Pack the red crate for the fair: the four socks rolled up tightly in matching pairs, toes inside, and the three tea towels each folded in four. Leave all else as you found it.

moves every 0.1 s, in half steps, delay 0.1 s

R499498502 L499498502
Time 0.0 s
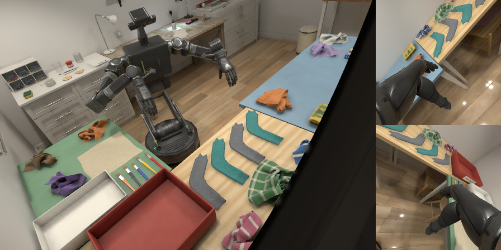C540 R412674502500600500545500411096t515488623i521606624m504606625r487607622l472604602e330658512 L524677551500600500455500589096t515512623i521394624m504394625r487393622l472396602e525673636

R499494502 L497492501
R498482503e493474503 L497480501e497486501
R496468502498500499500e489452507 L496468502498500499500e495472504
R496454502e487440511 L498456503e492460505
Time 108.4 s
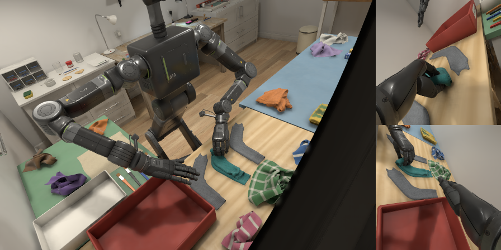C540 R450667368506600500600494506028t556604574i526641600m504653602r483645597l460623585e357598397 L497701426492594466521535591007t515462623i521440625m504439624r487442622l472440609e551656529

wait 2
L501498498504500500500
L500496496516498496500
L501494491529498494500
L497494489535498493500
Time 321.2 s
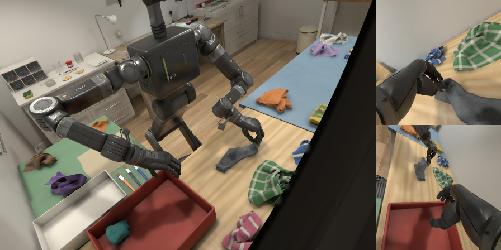C540 R447658370506600501598494519059t515510624i521584625m504584625r487585622l473587610e355594398 L540688425522597490412524541000t515456622i521443625m504445624r487449622l473447609e543659510

L457484525503532507500
L459488529504534505500
L461490530504534505500e523488532
L467496532502534504500
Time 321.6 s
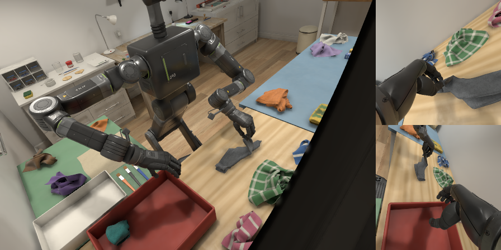C540 R447658370506600501598494519059t515510624i521584625m504584625r487585622l473587610e355594399 L530684431516598489424519562000t515457622i521443625m504446624r487449622l473447609e546659517

L471502532501534503500
L475512534499534502500
L475516534500532500500
L477518530500530500500
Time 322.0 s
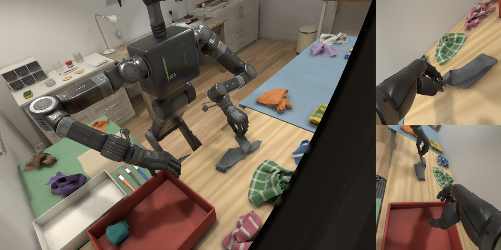C540 R447658370506600501598494519059t515510624i521584625m504584625r487585622l473587610e355594398 L523685437511598486441518579000t515457622i521443625m504446624r487449622l473447609e551656526

L479520527499528502500
L485518521501522503500
L491514515502516501500
L497508510500508500500
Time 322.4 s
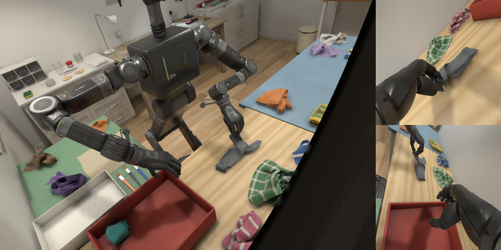C540 R447658370506600501598494519059t515510624i521584625m504584625r487585622l473587610e355594398 L518689443508598484458517589000t515457622i521443625m504446624r487449622l473447609e553654535

hold
L502500501
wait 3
L503500499
L504500498e506494494
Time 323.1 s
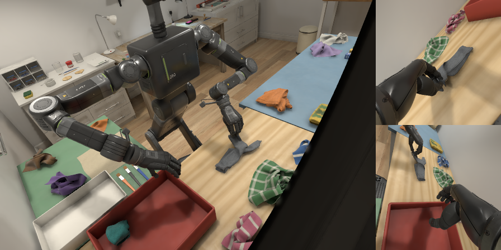C540 R447658370506600501598494519059t515510624i521584625m504584625r487585622l473587610e355594398 L517690444507598484461517591000t515457622i521443625m504446624r487449622l473447609e554653536

hold
hold
hold
L497502505
